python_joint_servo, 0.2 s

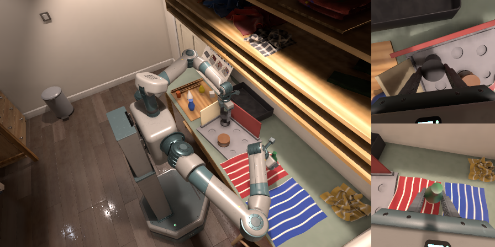R joints 66 79 -66 136 58 -75 60, 539 -401 171, 55 -1 -83, -2 -100 0, 47. L joints 97 26 -106 109 91 -76 81, 549 80 99, 0 0 -100, -2 -100 0, 71. Torso joints 648. Base. Camera -90 -838 1318, 23 62 -75, 88 -46 -11
right.servo_j([1.153, 1.384, -1.153, 2.370, 1.021, -1.312, 1.044])
right.gripper.move(0.047)
left.servo_j([1.685, 0.458, -1.842, 1.906, 1.592, -1.326, 1.412])
left.gripper.move(0.071)
torso.move(0.648)
base.move(0.000, 0.000, 0.000)

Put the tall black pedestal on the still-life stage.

right.gripper.move(0.041)
left.servo_j([1.681, 0.458, -1.844, 1.906, 1.587, -1.324, 1.413])
left.gripper.move(0.064)
